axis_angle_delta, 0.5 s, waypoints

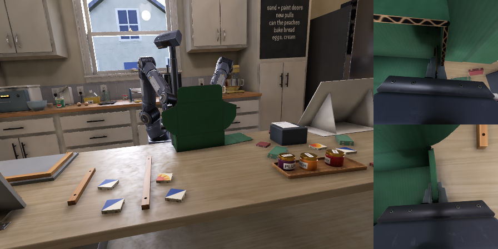R 517 -104 851, 51 1 -86, 2 -100 -1, 9. L 545 122 851, 54 1 -84, -1 100 1, 2. Base. Camera 1424 -220 1142, -96 19 -22, 21 98 -6

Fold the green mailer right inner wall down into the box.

right position: 0.1 -0.1 -1.6; rotation: -0.36 0.66 -0.65 1.1; gripper: 0.7
left position: 0.2 -0.1 -0.1; rotation: 0.49 -0.87 -0.10 1.6; gripper: 0.0
base: 0.0 0.1 0.0
